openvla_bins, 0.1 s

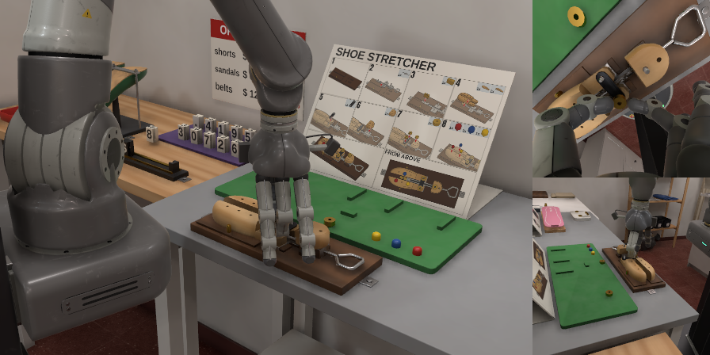R 18 82 1078, -1 92 39, 15 38 -91, 20, tips 0 -23 157, 30 113 166, 0 20 160, -30 112 167. Camera 547, 1 -92 -39

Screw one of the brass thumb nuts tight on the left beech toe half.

129 128 128 128 102 117 28 128 130 128 128 130 127 128 126 128 128 130 127
